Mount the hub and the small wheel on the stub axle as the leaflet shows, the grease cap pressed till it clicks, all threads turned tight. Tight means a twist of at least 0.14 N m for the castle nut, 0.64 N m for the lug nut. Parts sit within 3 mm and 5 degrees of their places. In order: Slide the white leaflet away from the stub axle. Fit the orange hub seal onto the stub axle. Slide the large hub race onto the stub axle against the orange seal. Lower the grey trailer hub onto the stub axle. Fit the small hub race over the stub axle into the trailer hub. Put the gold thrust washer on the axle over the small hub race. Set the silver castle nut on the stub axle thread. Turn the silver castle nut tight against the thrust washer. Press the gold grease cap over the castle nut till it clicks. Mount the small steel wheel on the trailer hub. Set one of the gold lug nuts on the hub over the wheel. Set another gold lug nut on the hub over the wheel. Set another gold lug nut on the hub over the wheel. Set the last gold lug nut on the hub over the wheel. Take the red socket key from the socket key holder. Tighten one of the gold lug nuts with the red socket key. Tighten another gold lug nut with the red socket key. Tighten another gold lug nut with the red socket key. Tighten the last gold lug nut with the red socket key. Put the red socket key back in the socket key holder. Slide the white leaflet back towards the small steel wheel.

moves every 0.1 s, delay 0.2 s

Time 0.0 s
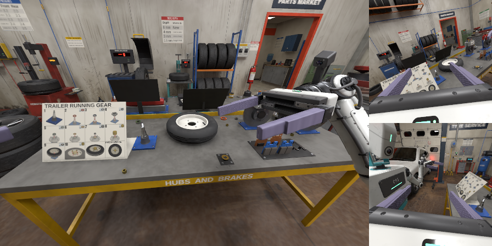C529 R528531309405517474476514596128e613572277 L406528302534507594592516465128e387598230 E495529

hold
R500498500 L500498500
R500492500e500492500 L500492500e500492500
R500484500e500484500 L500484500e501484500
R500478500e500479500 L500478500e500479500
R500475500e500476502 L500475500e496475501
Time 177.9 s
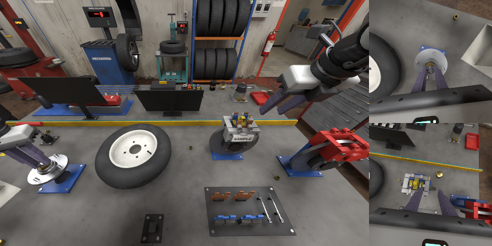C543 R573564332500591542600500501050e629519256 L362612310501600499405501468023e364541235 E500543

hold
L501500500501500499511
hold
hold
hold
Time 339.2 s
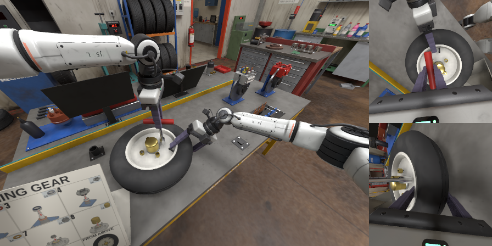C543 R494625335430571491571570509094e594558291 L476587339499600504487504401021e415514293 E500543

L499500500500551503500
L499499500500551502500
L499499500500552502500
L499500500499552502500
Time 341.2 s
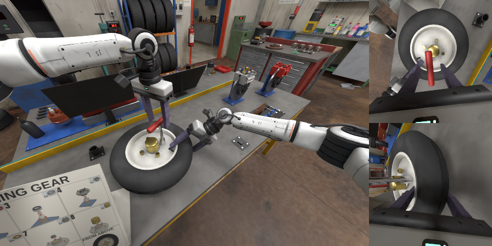C543 R494625335430571491571570509094e594558291 L475582339500600501410500543067e414519294 E500543

L500500501500444500500e503490498
L500500500500444500500
L500500500500443500500
L500500500500443499500
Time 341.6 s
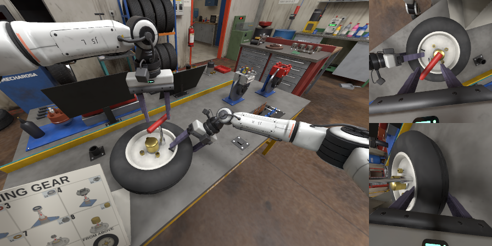C543 R494625335430571491571570509094e594558291 L475578339499600501405500467067e416514293 E500543

L499501500500444500500e502491497
L499500500500444500500
L501500499500443500500
L500500499500443500500
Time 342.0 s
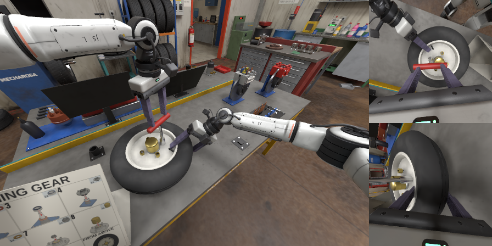C543 R494625335430571491571570509094e594558291 L475579339498600500474500404067e417510292 E500543

L500500500500443500500
L500500500500444500500e503490496
L500500500500444500500
L500499500500443500500
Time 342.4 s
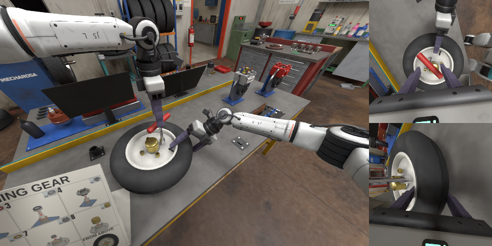C543 R494625335430571491571570509094e594558291 L475579339499600499557500418067e419507291 E500543

L500500500501443500500
L500500500500444500500
L501500500500444500500e505488495
L501500500500443500500
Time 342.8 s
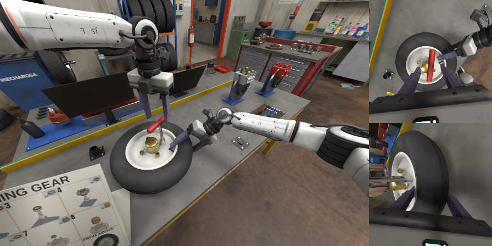C543 R494625335430571491571570509094e594558291 L475579338500600499598500479067e419504290 E500543

L501500500500443500500
L500500500500443500500
L499500500500444500500
L500500500500444500500
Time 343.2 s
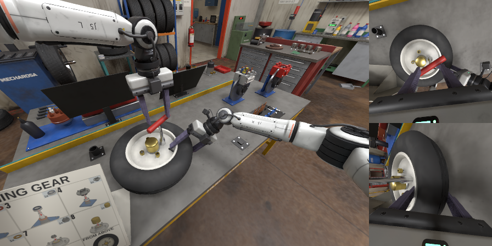C543 R494625335430571491571570509094e594558291 L476579339501600499572500570067e422498287 E500543

L500500500500443500500e504493497
L500500500500445500500
L500500500500456500500
L500499500500469500500
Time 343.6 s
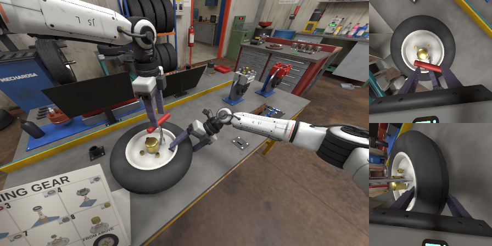C543 R494625335430571491571570509094e594558291 L475579339502600500495500600067e424494285 E500543

L500500500500484500500
L500500500499495500500
hold
hold
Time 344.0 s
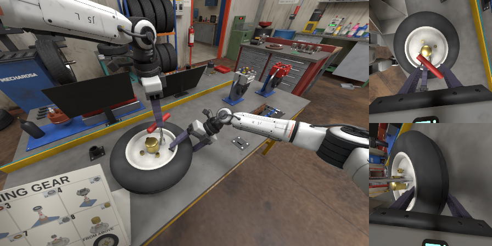C543 R494625335430571491571570509094e594558291 L475579339501600500466500594067e425493285 E500543

L500508500500501501500
L500517500
L500521500500500501500
L500520500500501501460
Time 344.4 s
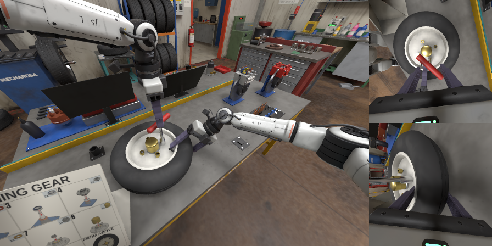C543 R494625335430571491571570509094e594558291 L476582339500600500466500594067e426494286 E500543

L500513500500511500460
L500505500501524500460
L500500500501538500460
L500500500501548500460
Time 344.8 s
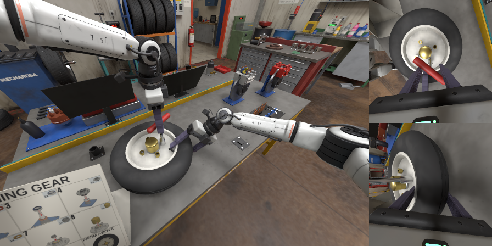C543 R494625335430571491571570509094e594558291 L476588339500600501484499599040e425497288 E500543

L500500501501551500500
L500500500501552500500
L500500500501552500500
L500500500501552500500
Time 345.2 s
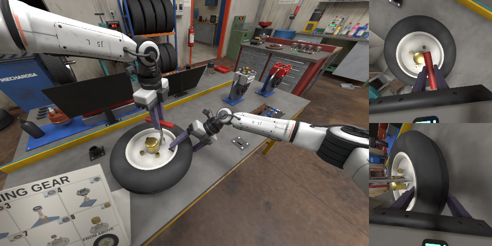C543 R494625335430571491571570509094e594558291 L476588339501600502548498588022e422500289 E500543

L500499500501553500500e495507502
L500499501501553500500
L500499501501552500500
L501499501501552500500
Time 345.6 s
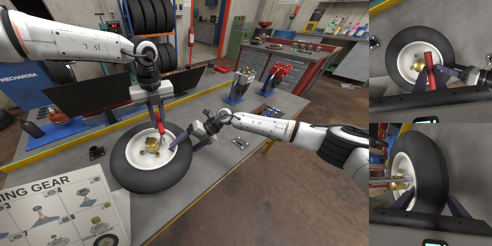C543 R494625335430571491571570509094e594558291 L476588339502600501599498517021e418505290 E500543

L501498501502552500500
L501498501502553499500
L500498501502553499500
L501498501502552499500e497505501
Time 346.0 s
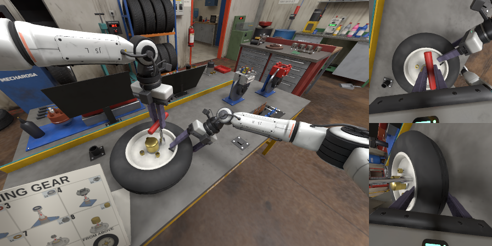C543 R494625335430571491571570509094e594558291 L476587339502600500586498450021e417509291 E500543

L501498500502552499500
L501498500501552499500
L501499500501553499500
L501499500501553499500
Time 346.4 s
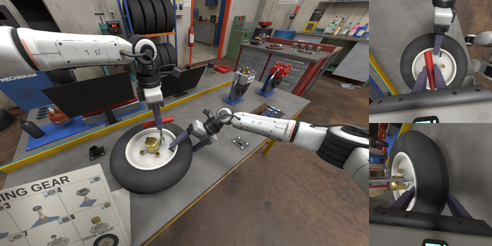C543 R494625335430571491571570509094e594558291 L475587338502600500524499403021e415513292 E500543

L501499500501552499500e499505501
L501500500501552499500
L501500500501553499500
L500499500501553499500
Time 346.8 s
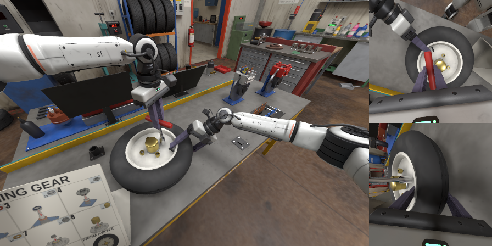C543 R494625335430571491571570509094e594558291 L476587339502600498439500421021e415516293 E500543

L500499501501552499500
L501500500501552499500e500502501
L501500500501552500500
L501499500501551500500
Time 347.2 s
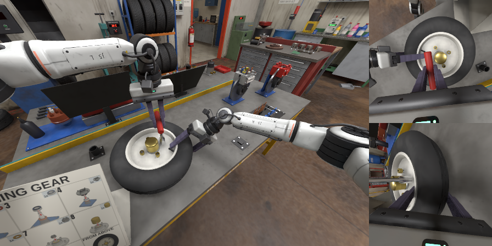C543 R494625335430571491571570509094e594558291 L475587338501600498402500479021e415519294 E500543

L501499501501540499500
L501499501501527499540
L501499501501515499540
L500499501501506499540
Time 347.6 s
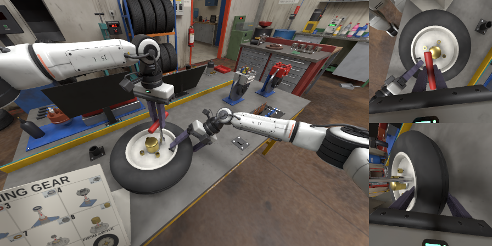C543 R494625335430571491571570509094e594558291 L475587338499600499410500545021e416520295 E500543

L500499501501501499540
L500500500500500499531
hold
hold
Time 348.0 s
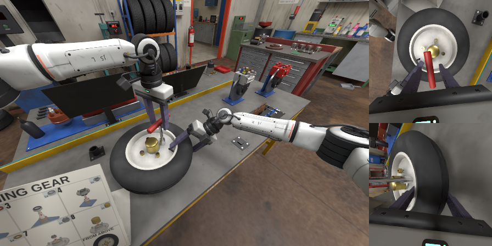C543 R494625335430571491571570509094e594558291 L475587339500600499415500553061e415521295 E500543

L500501499
hold
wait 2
L499484500500487500500
L499470500500471500500
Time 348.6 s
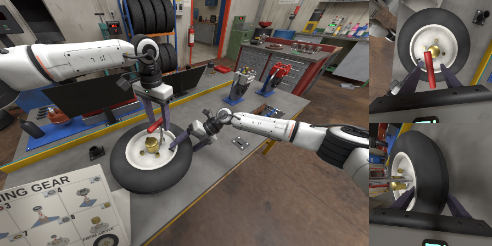C543 R494625335430571491571570509094e594558291 L476587339500600499415501553067e415521295 E500543

L500477501500458500500
L500493500500449500500e502488497
L500500500500445500500
L500500500500444500500
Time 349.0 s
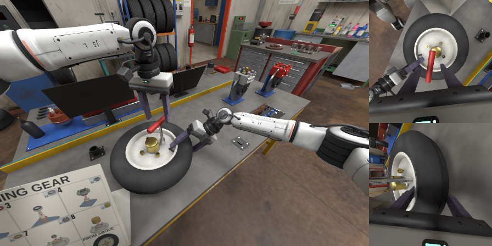C543 R494625335430571491571570509094e594559291 L475578339501600499400501506067e415515293 E500543

L500500500499443500500
L500500500500443500500
L500500500500444500500e501490497
L500500500500444500500
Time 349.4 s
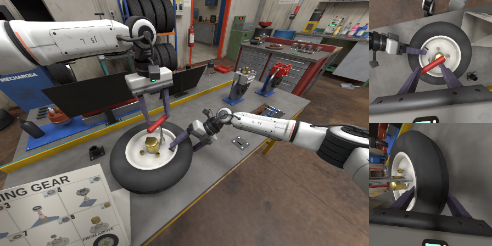C543 R494625335430571491571570509094e594558291 L475578339501600500430500428067e416512292 E500543

L500500501500444500500
L500500500500444500500
L500500500500444500500e503490496
L500500500500444500500
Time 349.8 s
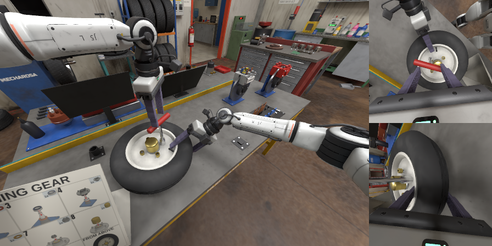C543 R494625335430571491571570509094e594558291 L475579339500600500508500400067e417509291 E500543

L500499500501443500500
L500500500500443500500
L500500500500444500500
L500500500500444500500e505488496
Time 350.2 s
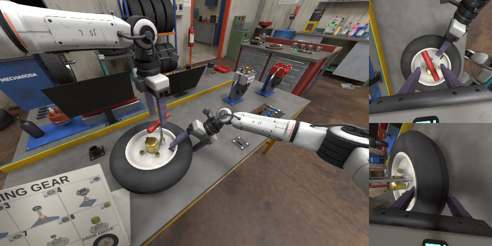C543 R494625335430571491571570509094e594558291 L475578339500600501575501433067e418505290 E500543

L500500500500444500500
L500500500500444500500
L500500500500444500500
L500500500500444500500e508488494
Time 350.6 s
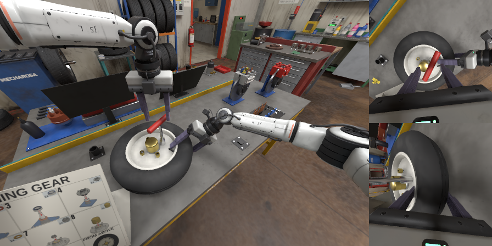C543 R494625335430571491571570509094e594559291 L475579339499600500597501524067e421500289 E500543

L500500500500444500500
L500500500500444500500
L500500500500444500500e503496499
L500500500500446500500
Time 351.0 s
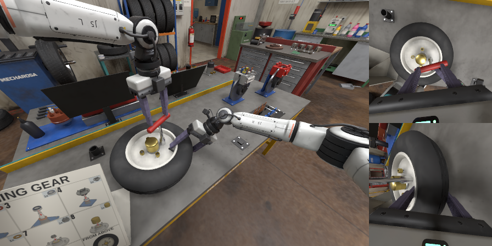C543 R494625335430571491571570509094e594558291 L475578339500600500546501589067e424495286 E500543

L499500500500456500500
L500500499500469500500
L500500500500483500500
L500500500
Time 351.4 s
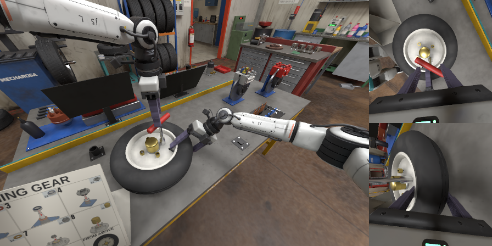C543 R494625335430571491571570509094e594558291 L475579339500600500480500598067e425494286 E500543

hold
hold
L500508500
L501516500
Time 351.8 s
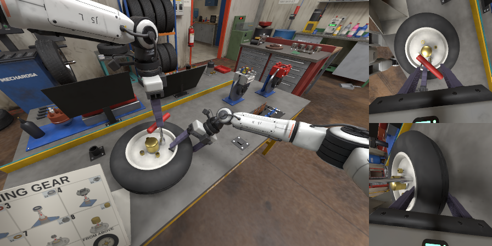C543 R494625335430571491571570509094e594558291 L475579339500600500465500594067e426493285 E500543

L501520500
L500520500500502500460
L500513500500511500460
L500504500500524500460
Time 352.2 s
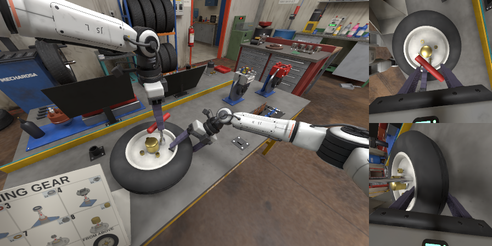C543 R494625335430571491571570509094e594558291 L476584339500600499466500594067e426495287 E500543

L500500500500537500500
L500500500500547500460
L500500500500552499460
L500500500500552499490
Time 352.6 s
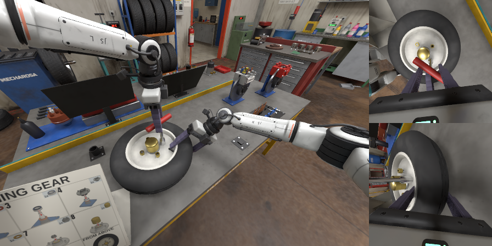C543 R494625335430571491571570509094e594558291 L475588339500600499500501600044e425498288 E500543

L500500500500552500490
L500500500500553500490
L500500500500553500490
L500499500500550500490e495506501
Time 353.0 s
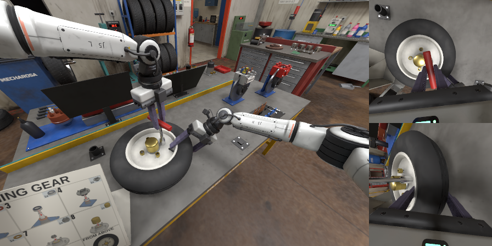C543 R494625335430571491571570509094e594558291 L476587339500600499571500570022e421504290 E500543

L500499500500537499490
L500499500500524499500
L500499500500519500500
L500499500500517500500
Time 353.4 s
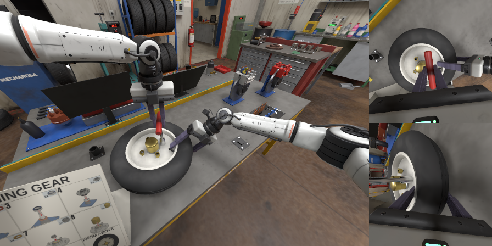C543 R494625335430571491571570509094e594558291 L475588339500600499600500507021e419507291 E500543

L500499500500517500500
L500499500500517499500
L500499500500517500500
L501499500500517500500
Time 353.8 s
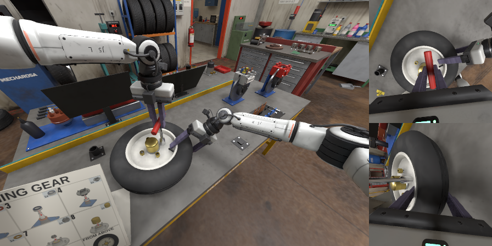C543 R494625335430571491571570509094e594558291 L475588339500600499597500476021e418509292 E500543

L500499500500517500500
L500498500500517499500
L500498500500517499500
L501499500500517500500
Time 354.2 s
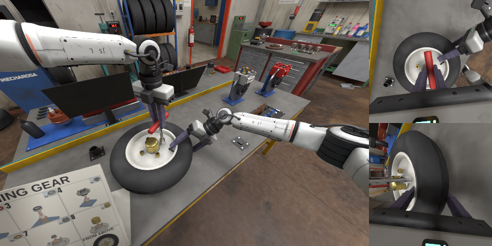C543 R494625335430571491571570509094e594558291 L475588339500600499589500454021e418510292 E500543

L501499500500517500500
L500499500500517499500e499499499
L500499500500517499500
L501499500500518499500
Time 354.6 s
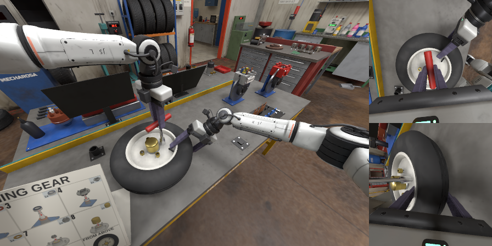C543 R494625335430571491571570509094e594559291 L475587339499600499571500430021e417511292 E500543

L501499500500518500500
L500500500500495500500
hold
hold
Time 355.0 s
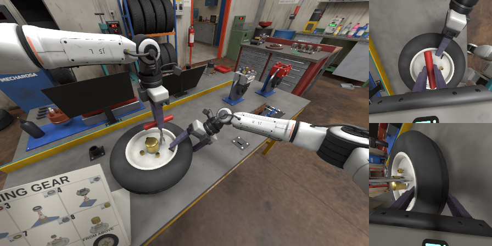C543 R494625335430571491571570509094e594558291 L476587339499600499553500415021e418512293 E500543

hold
hold
L500499500500511500500
L500499500500524500500
L500500500500536500500
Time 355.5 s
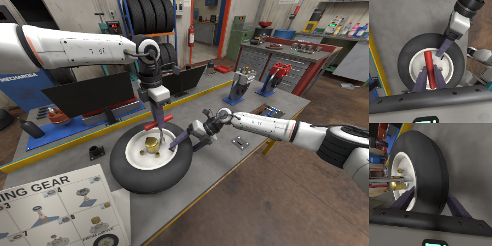C543 R494625335430571491571570509094e594558291 L475587339500600499562500421021e417511293 E500543

L500500500500544499500
L500500500500547499500e498505501
L500500500500547499500
L501500500500548500500
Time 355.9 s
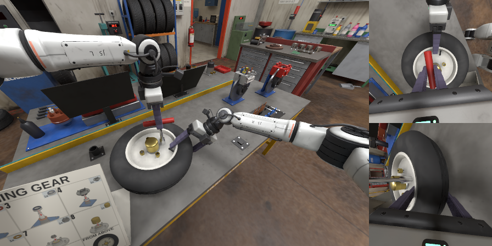C543 R494625335430571491571570509094e594558291 L475587339499600499515499401021e417514293 E500543

L501499500499548500500
L500499500499548499500
L500499499500548499500e497503500
L500499499500547499500
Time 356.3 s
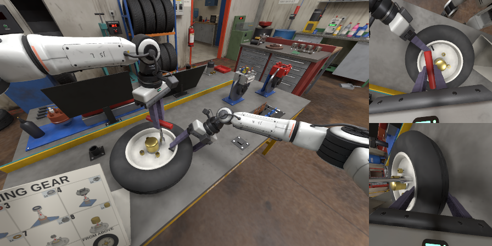C543 R494624335430571491571570509094e594558291 L475587339499600499446499416021e416516294 E500543

L500499499499547500500
L500500499499548500500
L500500499499548500500
L500500499499548500500
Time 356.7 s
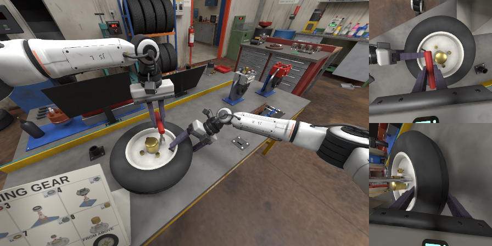C543 R494625335430571491571570509094e594558291 L475587339500600500402500482021e415519294 E500543

L500500499499546500500e501502501
L500499499499537500500
L500499499499526500540
L500499499499515500540
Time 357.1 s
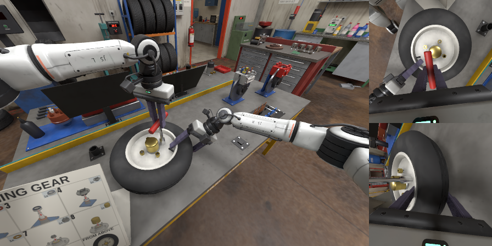C543 R494625335430571491571570509094e594558291 L475587339500600500413500550021e415521295 E500543

L499499499499506500540
L500499499499501500540
L500500500499500500528
hold
